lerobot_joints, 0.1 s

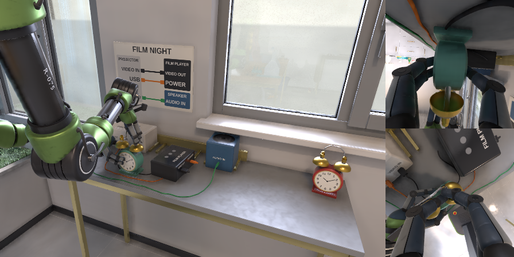R joints -26 8 98 19 -68 129, 547 11 153, 24 -10 -97, -34 -94 1, 0, tips 0 -10 144, 12 -7 140, -12 15 147. L joints 5 0 71 83 -40 156, 536 63 66, 15 -90 -41, 99 17 0, 44, tips 0 30 145, 12 -31 146, -12 -31 146. Torso joints 696. Base. Camera -94 -657 578, 78 49 -38, 54 -84 2
{"right_j1.pos": -25.6, "right_j2.pos": 8.1, "right_j3.pos": 97.7, "right_j4.pos": 19.0, "right_j5.pos": -68.2, "right_j6.pos": 129.0, "right_grip.pos": 0, "right_thumb_x.pos": 0.0, "right_thumb_y.pos": -10.4, "right_thumb_z.pos": 143.6, "right_index_x.pos": 11.5, "right_index_y.pos": -7.3, "right_index_z.pos": 140.4, "right_middle_x.pos": -11.5, "right_middle_y.pos": 15.2, "right_middle_z.pos": 146.8, "left_j1.pos": 4.9, "left_j2.pos": 0.4, "left_j3.pos": 70.9, "left_j4.pos": 83.3, "left_j5.pos": -40.2, "left_j6.pos": 156.2, "left_grip.pos": 35, "left_thumb_x.pos": 0.0, "left_thumb_y.pos": 30.2, "left_thumb_z.pos": 144.6, "left_index_x.pos": 11.5, "left_index_y.pos": -30.5, "left_index_z.pos": 145.8, "left_middle_x.pos": -11.5, "left_middle_y.pos": -30.5, "left_middle_z.pos": 145.8, "t1.pos": 696.3, "forward.pos": 0.0, "left.pos": 0.0, "turn_left.pos": 0.0}

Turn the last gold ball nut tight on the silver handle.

{"right_j1.pos": -23.7, "right_j2.pos": 8.4, "right_j3.pos": 97.1, "right_j4.pos": 26.4, "right_j5.pos": -73.0, "right_j6.pos": 116.0, "right_grip.pos": 5, "right_thumb_x.pos": 0.0, "right_thumb_y.pos": -15.4, "right_thumb_z.pos": 143.6, "right_index_x.pos": 11.5, "right_index_y.pos": -0.3, "right_index_z.pos": 141.4, "right_middle_x.pos": -11.5, "right_middle_y.pos": 19.2, "right_middle_z.pos": 146.8, "left_j1.pos": 4.9, "left_j2.pos": 0.4, "left_j3.pos": 70.4, "left_j4.pos": 83.5, "left_j5.pos": -39.7, "left_j6.pos": 155.7, "left_grip.pos": 23, "left_thumb_x.pos": 0.0, "left_thumb_y.pos": 2.7, "left_thumb_z.pos": 134.9, "left_index_x.pos": 11.5, "left_index_y.pos": -7.5, "left_index_z.pos": 139.1, "left_middle_x.pos": -11.5, "left_middle_y.pos": -7.6, "left_middle_z.pos": 139.1, "t1.pos": 695.8, "forward.pos": 0.0, "left.pos": 0.0, "turn_left.pos": 0.0}
